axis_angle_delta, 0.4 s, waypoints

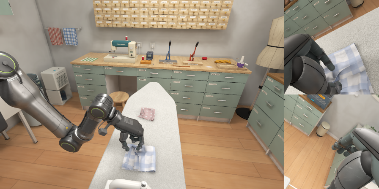R 709 44 1567, 0 0 -100, 100 0 0, 114, tips 18 -13 147, 25 124 148, 5 125 149, -15 125 145, -33 123 122. L 589 274 947, 0 0 -100, -97 -24 0, 16, tips 18 -32 148, 18 -79 150, 8 -52 88, -12 -48 79, -26 -47 71. Camera 686 -169 1469, -11 87 -48, 99 14 1

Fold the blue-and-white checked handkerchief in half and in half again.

right position: 0.0 0.0 0.0
left position: 1.2 0.4 -0.1; rotation: -0.01 0.01 1.00 4.1; gripper: 0.4; thumb: 0.0 -0.8 -0.1; index: 0.0 0.9 -0.1; middle: -0.1 0.0 -0.1; ring: 0.0 0.0 -0.1; little: 0.0 0.0 0.0
